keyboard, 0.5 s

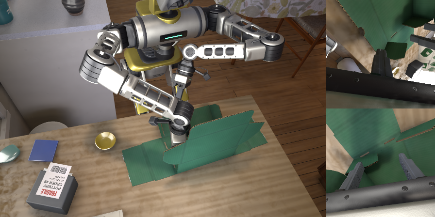R 91 860 478, -3 100 7, -8 -7 99, 77. L 107 848 654, -19 79 -58, -33 -61 -72, 0. Base. Camera 952, 5 81 59, 100 -6 0

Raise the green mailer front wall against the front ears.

L> a7 f69 k3 q4 j3
